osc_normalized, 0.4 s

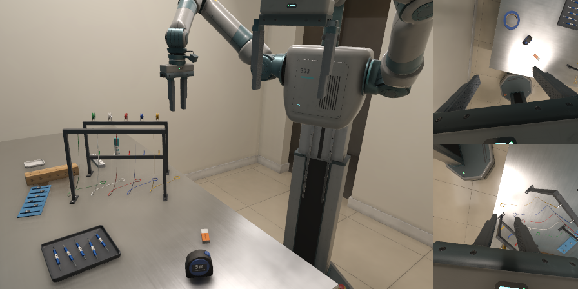R 376 -476 329, 0 0 -100, 97 -26 0, 42. L 709 75 513, 0 0 -100, 0 -100 0, 128. Base. Camera 1335 289 617, -80 -49 -34, -53 85 3

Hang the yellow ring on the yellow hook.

[-0.032, -0.055, -0.284, 0.003, -0.001, -0.474, 0.34, 0.000, 0.000, 0.000, 0.000, 0.000, 0.000, -1.00, 0.000, 0.000, 0.000]
